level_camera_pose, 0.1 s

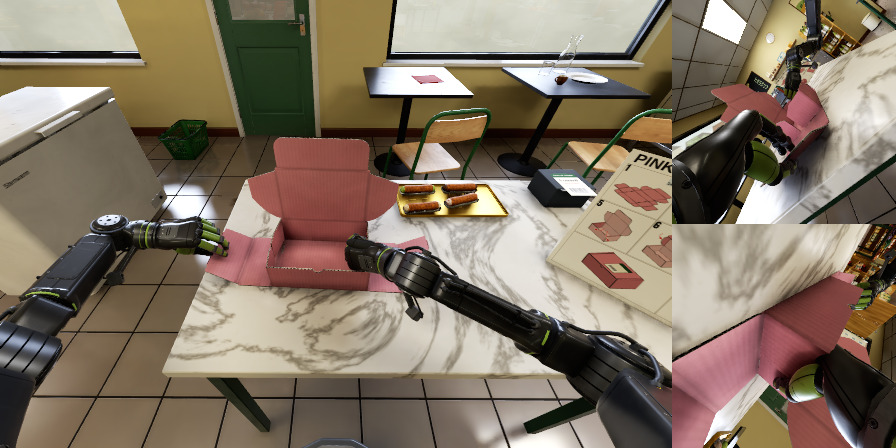R 75 497 449, 16 37 91, -95 32 3, 0, tips 17 38 124, 17 50 125, 7 45 63, -10 43 56, -22 41 51. L -283 505 436, 60 75 28, -80 59 13, 10, tips 15 -28 124, 24 -52 126, 7 -55 125, -10 -40 66, -21 -39 59. Base. Camera 548, 0 69 73, 100 0 0
R519624362516537591405532503000t500500500i500500500m500500500r500500500l500500500 L429626359560575528420559513010t500500500i500500500m500500500r500500500l500500500 B500500500

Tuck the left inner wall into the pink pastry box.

R519627362516533593406533505000t502529486i506472485 L429626359560575528420559513008t500499500i500501500m500503500r500500499l500499500
